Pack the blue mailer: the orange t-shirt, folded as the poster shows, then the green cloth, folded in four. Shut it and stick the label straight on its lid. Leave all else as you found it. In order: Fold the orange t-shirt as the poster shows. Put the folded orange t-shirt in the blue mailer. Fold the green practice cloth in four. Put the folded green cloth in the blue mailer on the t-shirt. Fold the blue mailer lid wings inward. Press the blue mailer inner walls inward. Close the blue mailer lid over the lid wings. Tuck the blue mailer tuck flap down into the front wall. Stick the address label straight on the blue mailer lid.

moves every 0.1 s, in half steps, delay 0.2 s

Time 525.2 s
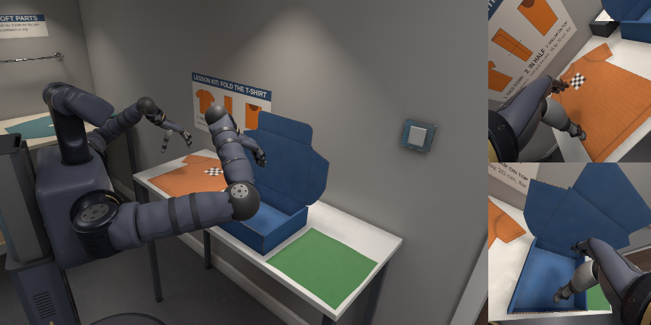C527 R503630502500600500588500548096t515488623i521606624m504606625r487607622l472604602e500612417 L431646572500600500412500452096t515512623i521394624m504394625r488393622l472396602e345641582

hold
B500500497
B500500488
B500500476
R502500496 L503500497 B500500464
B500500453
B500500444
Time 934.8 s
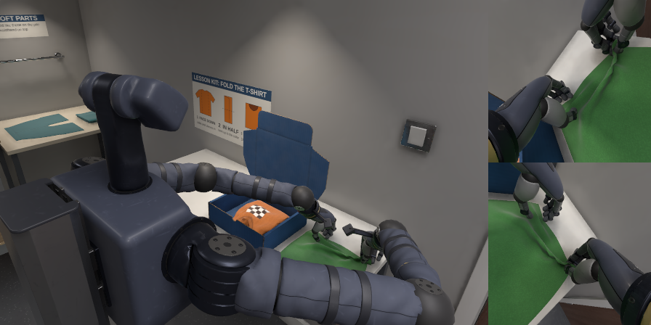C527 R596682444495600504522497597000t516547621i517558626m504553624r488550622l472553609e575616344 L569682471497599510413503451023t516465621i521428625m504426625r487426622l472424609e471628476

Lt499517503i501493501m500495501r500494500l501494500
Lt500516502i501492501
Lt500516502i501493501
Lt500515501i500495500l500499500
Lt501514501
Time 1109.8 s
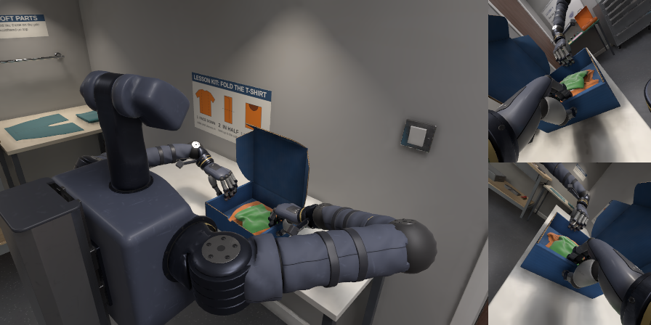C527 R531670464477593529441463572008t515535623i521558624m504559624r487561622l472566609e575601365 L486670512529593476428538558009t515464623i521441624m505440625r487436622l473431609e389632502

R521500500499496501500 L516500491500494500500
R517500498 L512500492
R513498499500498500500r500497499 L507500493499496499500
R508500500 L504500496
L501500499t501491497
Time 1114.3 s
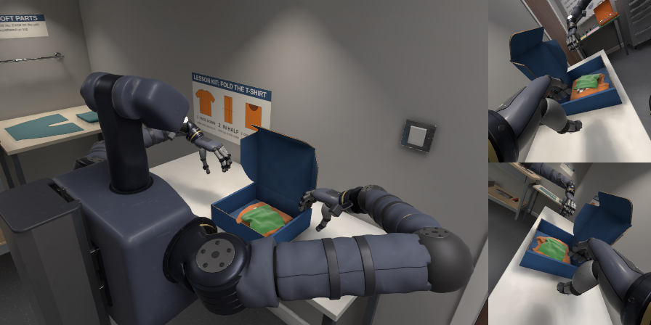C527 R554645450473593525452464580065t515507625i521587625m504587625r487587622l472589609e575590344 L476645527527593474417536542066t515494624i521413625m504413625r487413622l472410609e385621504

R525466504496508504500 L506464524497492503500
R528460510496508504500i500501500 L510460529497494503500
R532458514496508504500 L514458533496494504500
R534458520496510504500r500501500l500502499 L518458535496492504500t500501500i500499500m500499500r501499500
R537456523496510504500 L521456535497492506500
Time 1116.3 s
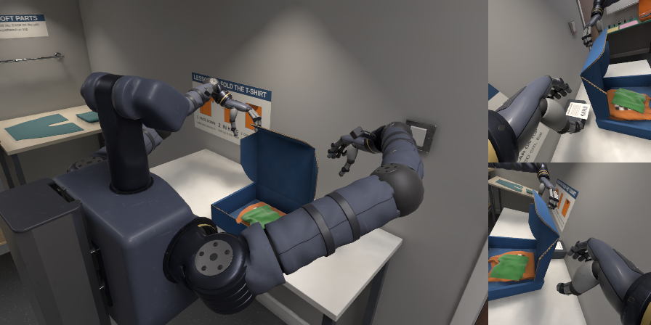C527 R573616481467592520480472594064t515509625i521587626m504587625r487589622l473587610e568577376 L506616546522592468405528516069t515495624i521412625m504412625r487411622l473412610e431598506

R471510521e492488515 L523510471t500499500
R474508519i500501500r500499500l499502499e492490512 L518508475t500499500i500502500m500501500r500501500l499498499
R475506514i500499500 L514508477
R477508507t500501500i500499500m499499500r500498500l499501500 L508508476t500497500i500503500r500502500
R480508502t500506500i500497500m499498500r500499500 L504508478t500499500i500501500m500501500r500501500l500499500
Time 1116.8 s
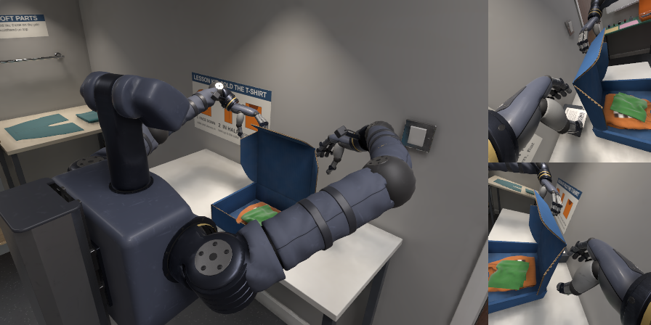C527 R566618486467592520481472594065t515507625i521587626m505587625r487588622l473587610e566576379 L512618539522592468405528516066t515494624i521413625m504413625r487412622l473415610e426603508

R483504499t500500499i500499500m499500500 L501506483l500499500
Rt500504500i500497500m500498500 L499502493
Rt500497500i500501500m501500500l500502499 Ll499498499
Ri500501500
Rm500501500
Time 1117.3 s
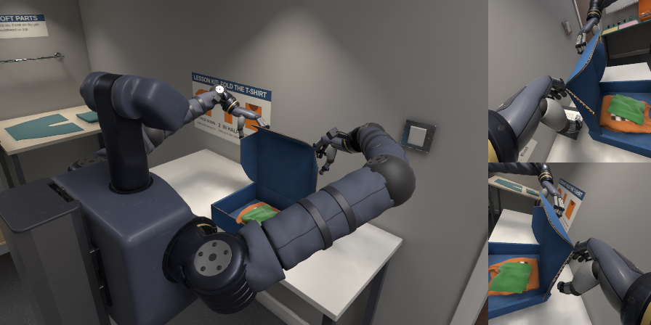C527 R563619487467592521481472594061t515509625i521585626m504586625r487587622l473588610e566575378 L512620536522592468405528515064t515493624i521415625m504414625r487413622l473414610e423606508

R493502495503500497500 L495500491503500497500l500499500
R481502485508500490500l499503499 L487500480509500492500l500499500
R474502477511500488500 L480500475512500489500
R474500477512500489500l499503499 L477502475511500488500l500498499
R480504481510498491500 L478504479509500489500
R484506482510498491500 L481506482508500490500
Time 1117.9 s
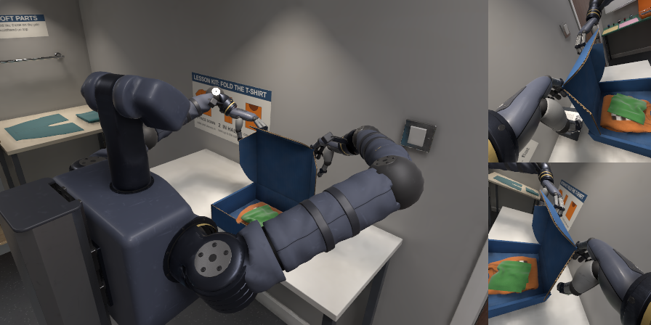C527 R559620484474593526479468592064t515508625i521586626m504586625r487587622l473587610e567573371 L510620532528593474407532518064t515493624i521414625m504414625r487413622l473415610e412610509

R484508482510498493500 L484506482508502490500l499496499
R483506481510498493500 L484506482508502490500
R484506482509498495500 L484508482506502492500
R485506484509498495500i500499500 L484508485505502490500i499500501l499499499
R487508485507498496500 L485508487503502492500l499499499
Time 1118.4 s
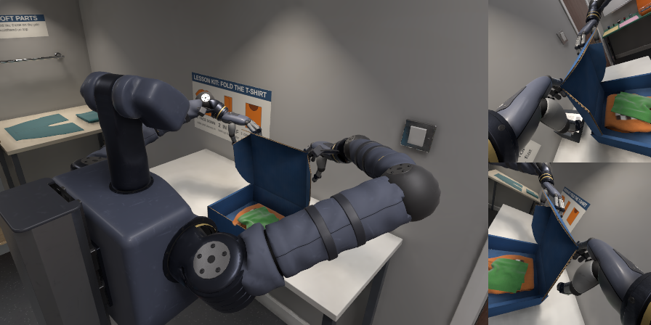C527 R554622479480591535475460588064t515508625i521586626m504586625r487587622l473587610e569573363 L505622527536591482411540521064t515493624i521414625m504414625r487413622l473414610e401614508

R487508485507498496500 L485508487503504494500
R487506485506498497500 L487506485502504493500i500501500l500499500
R488506487507496499500 L488508487502504493500l500499500
R492506491 L492506491
Ll499498499
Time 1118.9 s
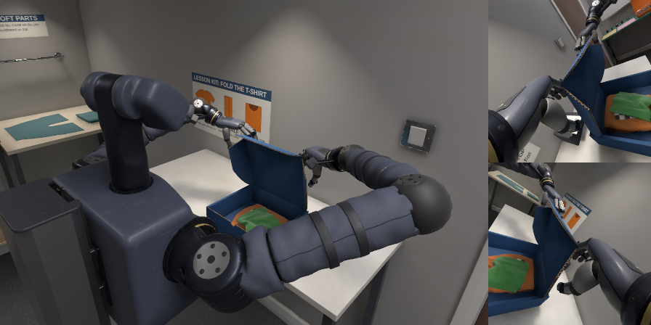C527 R551623475483589541472455585064t515508625i521586625m504586625r487587622l473587610e571576358 L501623523542589483414545525064t515493624i520414626m504414625r487413622l474416611e394617507

L499500499i501500500
hold
Ll499495499
L500500500
R499498499 L500500500499500499500
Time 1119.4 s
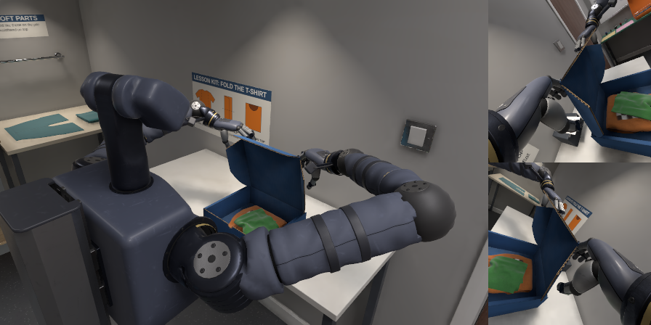C527 R550624474482589542471454584063t515508625i521586625m504586625r487587622l473587610e571577357 L500624522543589483415546525064t515493624i521414626m504414625r487413622l474417611e393617506

R496496496500506506500i501500500 L497496497494494500500i500500499l500498499
R493494493499512511500 L495494494490488501500
R490494492498514513500 L495494491487486501500
R492496494498516513500i500501500 L493496490487486501500l499500500
R490498495498514513500i499500500 L496498490486488502500l499500500
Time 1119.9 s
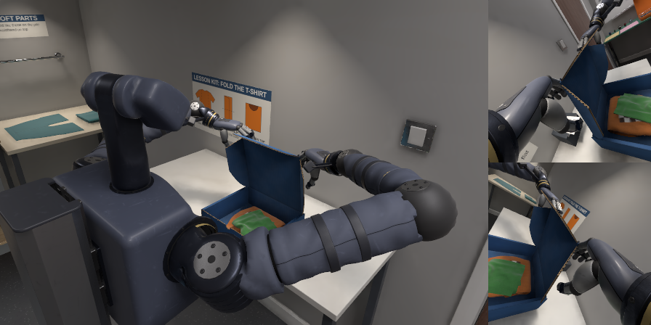C527 R549623473480588543479453586063t515508625i522586625m504586625r487587622l473587610e570574355 L500623521544588481414547518064t515493624i521414625m504414625r487413622l474415610e390617506

R490500498498512513500 L498500489486488502500i500500501
R490500498498510515500 L498500489487488501500l500499500
R487500498498510515500 L499500487486488499500
R486502499499510514500 L501502489486490499500
R487502501499508514500t501501500 L501502489487492501500t500499500l500498499
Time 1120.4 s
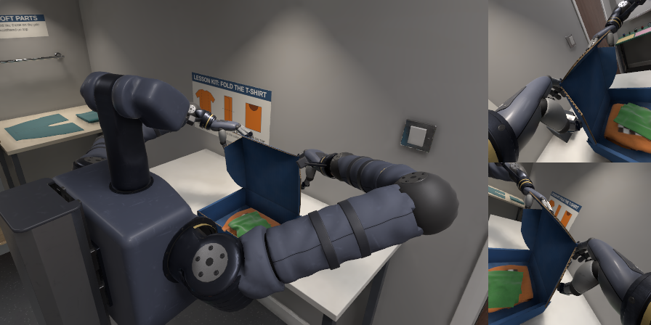C527 R546623473473586544496453588064t514507625i521586625m504586625r487587622l473587610e569571355 L499623518545585475412547501065t515493624i521414626m504414625r487413622l474417611e386617505

R487504501499508511500 L502504487487492501500
R487504501499508511500t502502500 L502504487489492499500t501499500
R487504501501506510500 L501504486489496499500
R486504502502504509500 L501504489490498498500l499495499
R486504502502502509500t502502500 L502506487493500498500t502499500
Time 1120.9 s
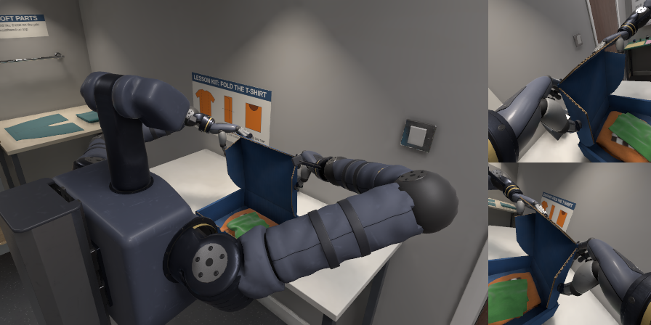C527 R543624473467582546508454588064t514507624i521586625m504586625r487587622l473587610e569571355 L500624515548582468412546488064t514493624i521414626m504414625r487413622l474418611e383617504

R486506502501502507500 L502506487493500498500
R484506503501500507500t503503500 L502504487494502500500l499496499
R483506505501496504500 L502506487496502498500t503499501l499497499
R484506506501494501500 L502506487496502498500
R484506506501494501500t503502500 L501506486496504498500l499498499
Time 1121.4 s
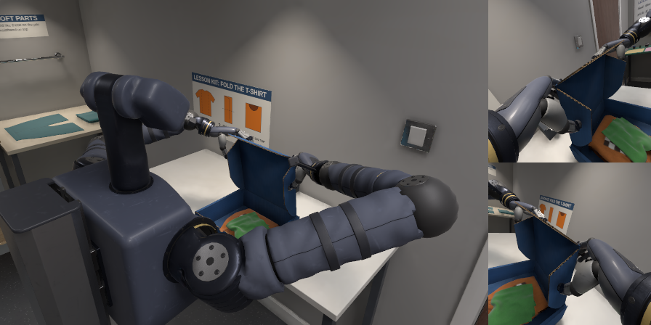C527 R538625473461579547512454588064t514507624i521586625m504586625r487587622l473587610e571574356 L500625511548579463412546486064t514493624i521414626m504414625r487413622l473412609e383618503

L500504492t503498500
R496502501 Lt503497500
Lt503497500l499497499
Ll499497499
Rt503501500
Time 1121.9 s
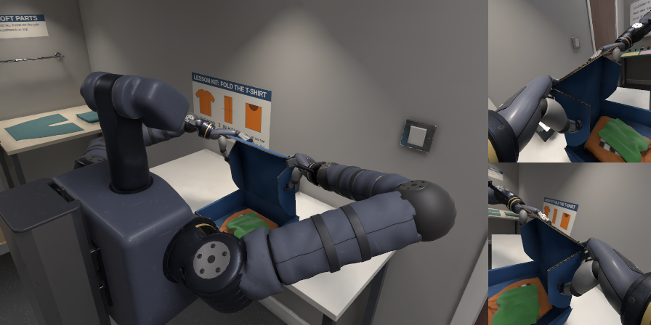C527 R536626474459579546509453588063t515508624i521586625m504586625r487587622l473587610e571576357 L500626509548578460413547487064t515493625i521414626m504414625r487413622l473413610e383619503

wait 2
R499504501 L501502499
R499506501 L501504499
R499506501t503501501 Lt503497500
L500504500
R499504501
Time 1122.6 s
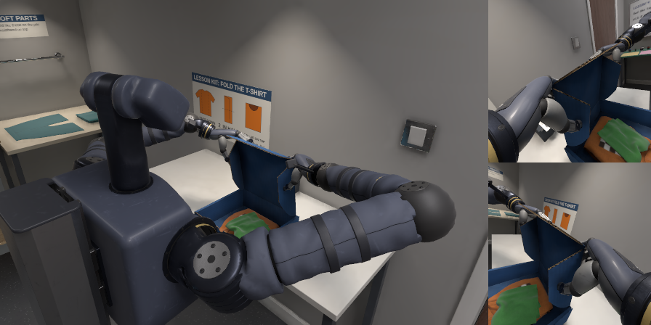C527 R536626474459579546510453588063t515508624i521586625m504586625r487587622l473587610e571577357 L500626509548578460413547487064t515492624i521414626m504414625r487413622l473413610e383619503

L500504500
R499504499501498499500 L499506499501500499500t501498500
R497506497503498497500 L499506496503500497500t501499500
R494506497504500496500t501502500 L497506494504500496500t500499500i500500499
R493506495504502496500 L495508494506500495500
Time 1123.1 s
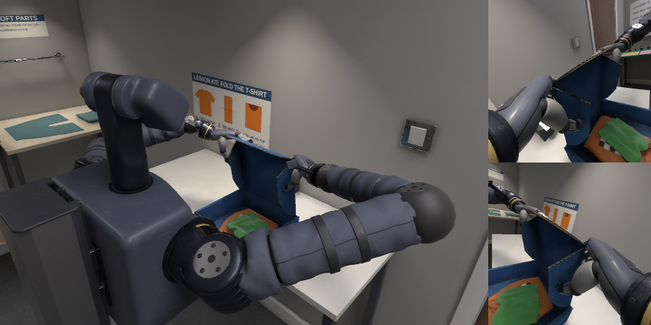C527 R536627474459579546508453588064t517507625i521586625m504586625r487587622l473587610e572578357 L500627509548578460413547487063t517491624i521414626m504414625r487413622l473413610e382619503

R492506494506502495500t500503500 L493508493506500495500t499499500
R492506494506500495500t500503500 L492508491506500495500
R492508494506500495500t499503500 L495508491505498493500t499499500
R492508494506500495500l499503499 L495510491505500493500
R492508494506500495500 L492510491506500495500t499498500
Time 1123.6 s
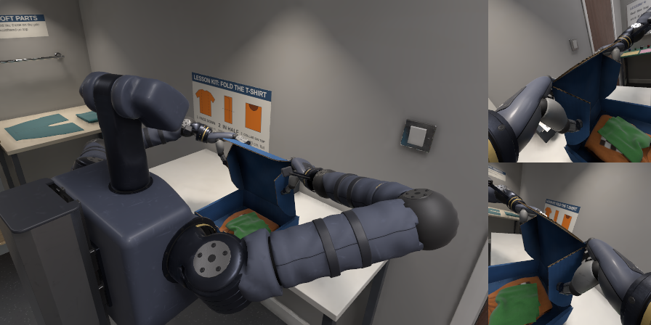C527 R534628472463578550506449586064t516507625i521586625m504586625r487587622l473587610e572580355 L498628507552578465415552490064t516492624i521414625m504414625r487413622l473412610e378620501

R493508493507500493500 L492510491507500493500
R492506491507500493500 L493510490507500493500i499500501
R492506494506500495500 L495510491505500493500l499497499
R494506497504500496500 L497508494503500494500
hold
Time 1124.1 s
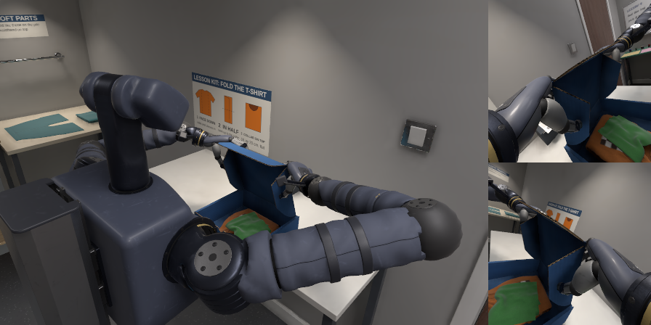C527 R532630470468577554503443582063t515508624i521586625m504586625r487587622l473587610e573583353 L496630505556577469418557493064t515493624i521414625m504414625r487413622l473412610e374620499

hold
hold
R497504500503500497500 L499506499503500497500t500497501i501501500
R493506495506500495500 L495510494506500495500
R489510491507500493500 L492512488507500493500
R488510489509500492500 L489514488509498492500t501498500i500499500r500503500l500501500
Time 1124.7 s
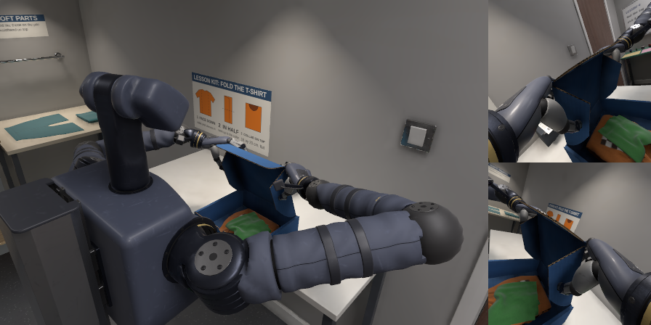C527 R531631469470577556501441581063t515508624i521586625m504586625r487587622l473587610e574585352 L495630504558576471420560495064t515493625i521414626m504414625r487413622l472412609e372621498

R488512489510500491500 L489516485509500489500t501495500i500502500m500501500r500505500l500505500
R486514488512500489500 L489518485511500488500t501493500i500503500m500502500l500504500
R486516488512500489500 L489518485511500488500l499501499
R486516488512500489500 L489518485511500488500m500502500r500502500l499499498
R488516489512500489500 L489520488512500489500t501493500i500502500m500502500r500502500
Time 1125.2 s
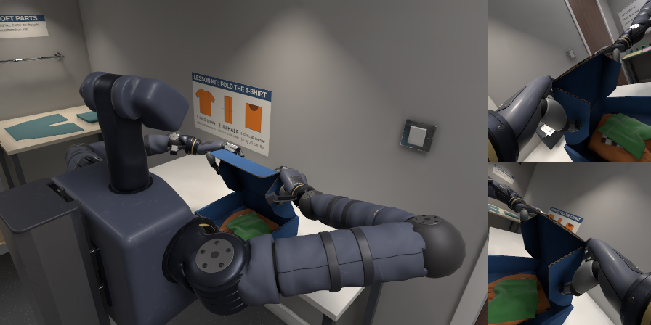C527 R528634466476574563496434575063t515508624i521586625m504586625r487587622l473587610e575590350 L492633501565572478426567500061t515491625i521416626m504415625r487418622l474419611e366622494

R490516492512500489500 L492520491512500489500t501495500m500501500l499499498
R495516494512500489500e501524501 L496520493511500488500t501498500i500501500
R497516497510500491500t502502500 L499518496511500488500t501499500i500500499
R499514501509500492500 L503516500510500491500t500500499m500499500
R503514506510500493500 L507516505509500492500i500499500
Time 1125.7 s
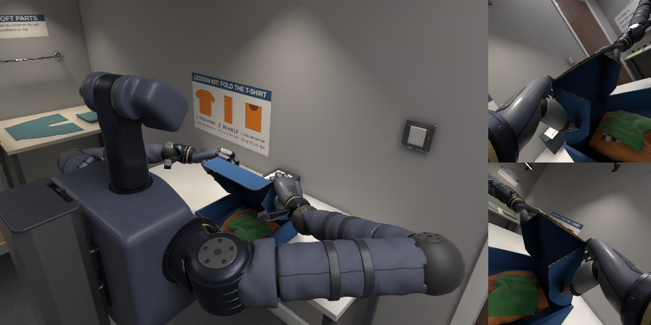C527 R526638463484569571488427568063t514508624i521586625m504586625r487587622l473587610e576597349 L489637498573567485433574508059t515490625i521416626m504417625r487420622l472418609e362626490

R505514506510500493500 L508514506506500492500
R507514507507500493500 L508516506507500493500t500499500
R507512507507500493500 L507514507509500492500
R504512507507500493500 L505514506508500490500t501499500
R504512507507502493500 L507514505506500492500
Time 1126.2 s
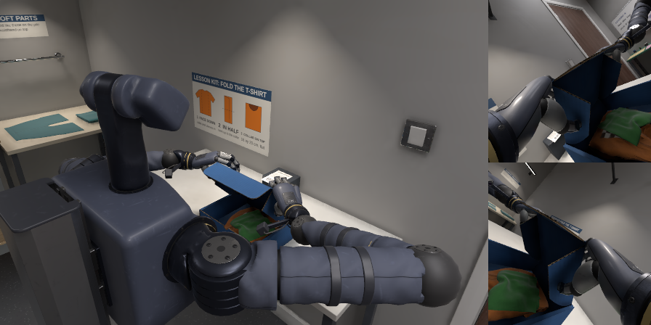C527 R527641465489564576483423562063t515508624i521586625m504586625r487587622l473587610e576603349 L491641500577563490439578514062t514492624i521415625m504416625r487420622l472418609e364633488

R505512506506500495500t502502500 L508514506507498493500
R505510506506500495500 L508514506507498493500
R505510506506500495500 L508512506506500495500t501499501
R504510507506500495500 L505510506504500496500
R503508506 L505510506504500496500
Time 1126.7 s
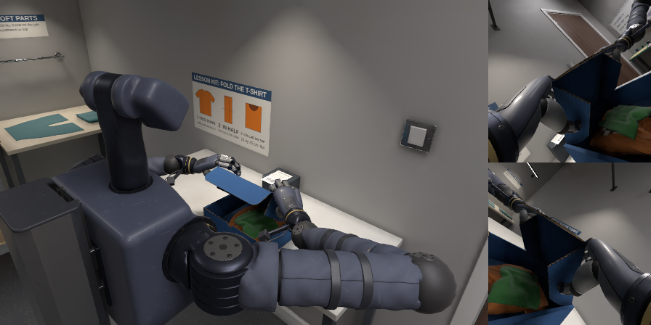C527 R529644466493559580478421557064t515507624i521586625m504586625r487587622l473587610e576608350 L492644501581558494444581518062t514492624i521415625m504416625r487420622l472418609e366640486

R501504504503500500500
Rt502503501
hold
R500500500500500500500
hold
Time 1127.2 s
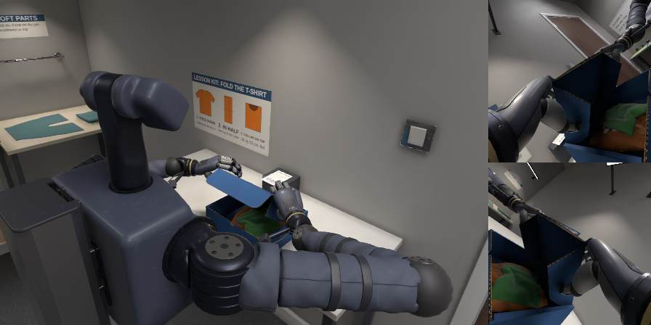C527 R529645467494557582477420555064t515507624i521586625m504586625r487587622l473587610e576609350 L493645502582557495445581521063t514493625i521415625m504416625r487420622l472418609e367642486

L503502500500500497500
R499504501503500497500t502502500e500498508 L501504499502500496500
R499508501504500496500 L501508499504500496500
R499512501506500495500 L501512499507500493500
R499514501507500493500 L500516500508500490500
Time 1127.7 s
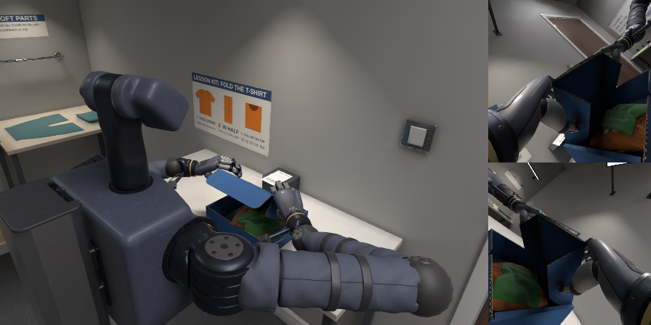C527 R529646467495557582475419554063t515508625i521586625m504586625r487587622l473587610e576609351 L493646502583555496447582521063t514493625i521415625m504416625r487420622l472418609e367644485

R500516500509500492500 L501518499506500492500
R500516500509500492500 L501518499507500493500
R499516499507500493500 L500516500509500492500
R499514499507500493500t501502499 L499516501509498492500
R500514497507500493500 L497514503507498493500
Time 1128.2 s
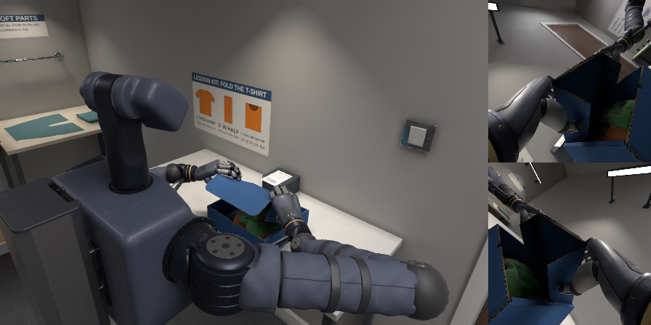C527 R529649467498551586469418548063t515508625i521586625m504586625r487587622l473588610e576614351 L493649502587550499452584527063t514493625i521415625m504416625r487420622l472418609e368652480

R502512496507500496500 L494512503505500493500
R502510493506500497500l499503499 L491510505505500493500
R505508493504500496500 L491510505504500496500
R503508494504500496500t501501501 L491508505504500496500
R503506494503500497500 L494506505
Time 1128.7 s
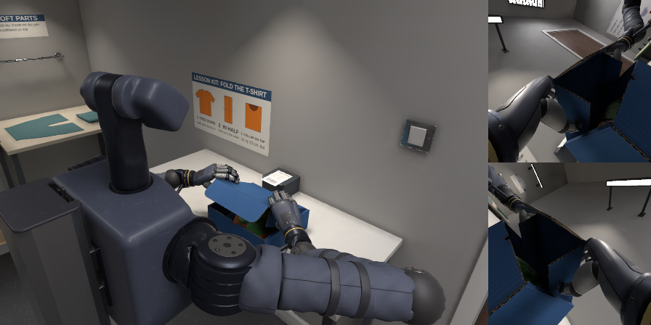C527 R530652466501546589465417543063t515508624i521586625m504586625r487587622l473588610e575617350 L491653503590544502457585532063t515493625i521415625m504416625r487420622l472418609e369656476

R504504496t501500501 L496506504503500497500t501498500
R503502497501500499500 L497504503
L499502501
R500502500
Rt500499500
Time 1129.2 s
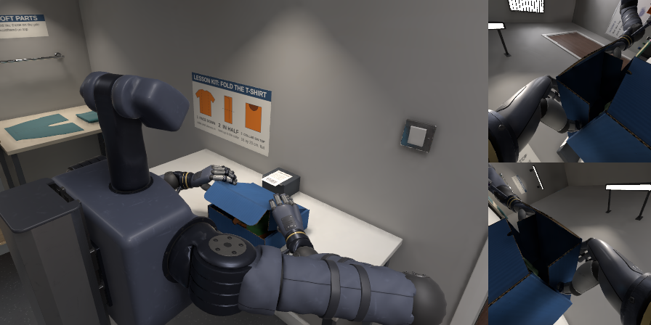C527 R530654464502544590463417541063t516508625i521586625m504586625r487587622l472588609e575617349 L490654504590542504459585534062t515492625i521414625m504416625r487420622l472418609e369658474

hold
Lt501500500
L500502500
L500504500
Rt499500500 L500506500
hold
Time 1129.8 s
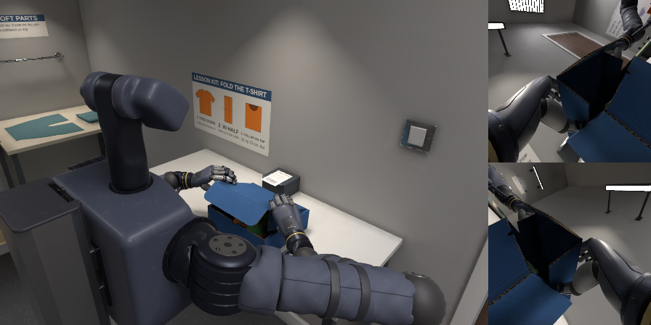C527 R530654464502544590463417541064t516507625i521586625m504586625r487587622l472588609e575617349 L489654504590542504459585534063t515492625i521414625m504416625r487420622l472418609e369658474

L500504500
L500506500
hold
L503506500
hold
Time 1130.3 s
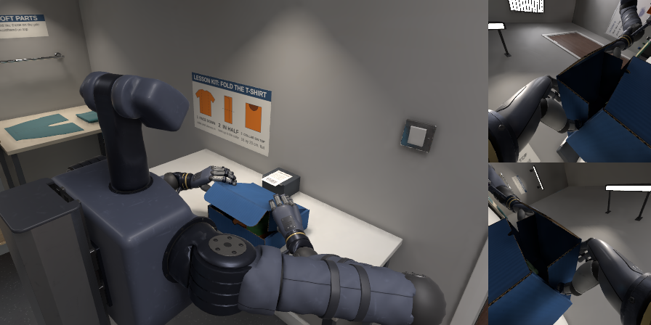C527 R530654464502544590463417541064t515507625i521586625m504586625r487587622l472589609e575617349 L489655504591542504459585534061t514490624i521413625m504416625r487420622l472418609e369658474

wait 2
R507494493496504501500i500501500 L500506500
R513486488491506502500r500501500
R515482484490506504500 L503506500
R513482485487506506500t500499500m500501500l500501500e503470476 L503506500
R509480489486506505500 L503508500
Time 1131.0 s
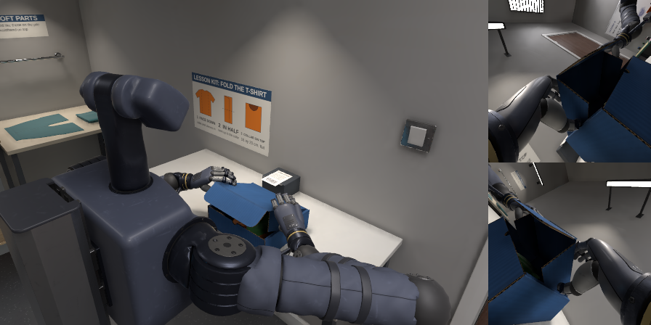C527 R533651462504549587466418547064t515507625i521587626m504586625r487587622l472589609e575615345 L489655504591542504459585534061t514489624i521412625m504416625r487420622l472418609e369658474

R503480492484508506500i500501500
R500480494481508506500
R500478494481510506500r500501500l500501500
R499478493481510506500
R496478493480510508500t500499500m500501500
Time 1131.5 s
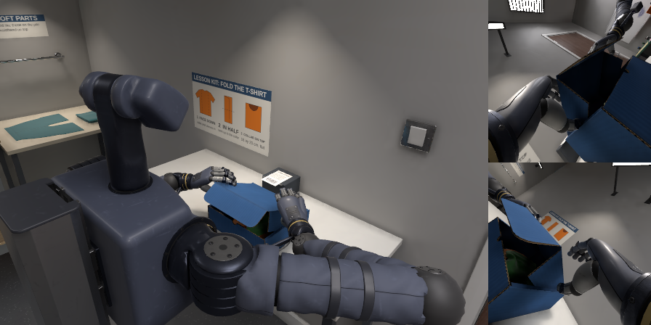C527 R534646459507562578475425562066t515507625i521587626m504587625r487588622l472590609e576605343 L489655504590542504459585534060t514489624i521412625m504416625r487420622l472418609e369658474

R495478494478510509500
R495480494477510507500i500501500
R493480493477512507500
R493480493477512507500t500499500m500501500r500501500l500502499
R489482497477512507500e488442522
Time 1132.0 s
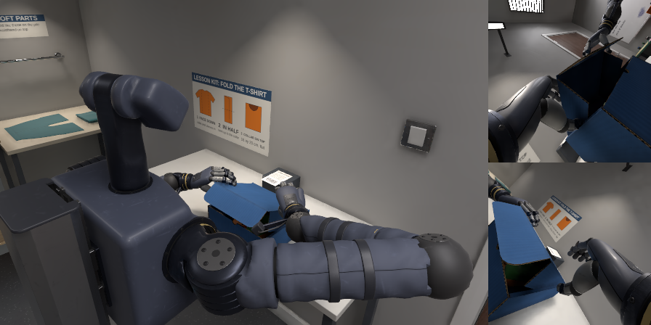C527 R532640456509577563487438577067t515506625i521588626m504588625r487588622l473589609e575589346 L489655504590542504459584534060t514489624i521412625m504416625r487420622l472418609e369658474

R484484501477512510500i500501500e487450528
R474486504477512510500e481440542
R468484510477512507500t501499500m500501500r500501500l499504499e473428554
R462486515477512507500
R461488519476512509500i500501500
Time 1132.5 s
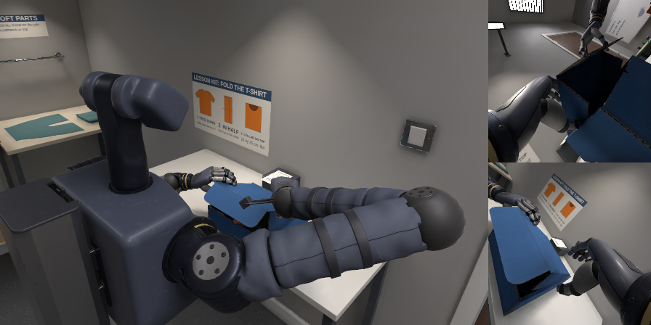C527 R526636455508589544501456590069t515505625i521589626m504589625r487589622l473588609e570572355 L489655504590542504459584534060t514489624i521412625m504416625r487420622l472418609e369658474

R459492518476512509500t500499500 L503508500
R459492521478510506500
R456498523483508505500e452454557
R455502525487508506500e453466559 L503508500
R452506530488506505500
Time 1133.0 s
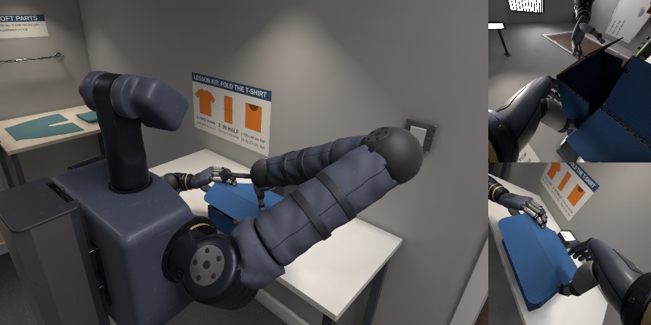C527 R514634460506597524513475596070t515504625i521590626m504589625r487590622l472592608e557556372 L489655504590542504459584534059t513488624i521412625m504416625r487420622l472418609e369658474

R449510533490504504500
R453514532491504502500
R460514528493504504500 L503508500
R472516523494504503500
R482518516496502501500e493518531 L503508500
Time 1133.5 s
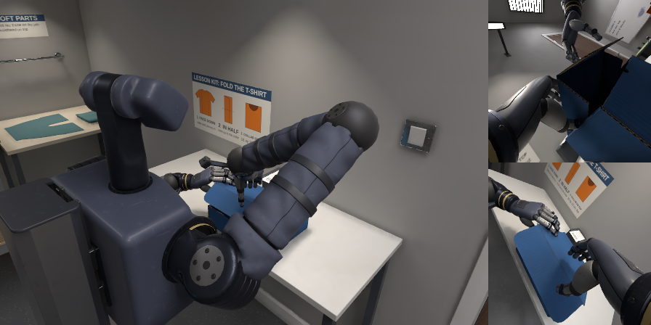C527 R501637468503599514518485597071t515504625i521590626m504589625r487590622l472592608e547553389 L489655504591542504459584534059t513488624i521412625m504416625r487420622l472418609e369658474

R494524514e512532525
R502526511e513532520
R501516507
R500506503 L503508500
hold
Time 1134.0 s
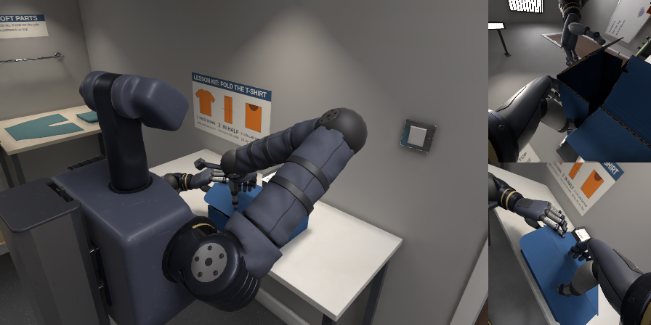C527 R499643471503599512519487597071t515504625i521590626m504589625r487590622l472592608e547559395 L489656504590542504459584534059t513487624i521412625m504416625r487420622l472418609e369658474

hold
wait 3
R503502503
hold
hold
hold
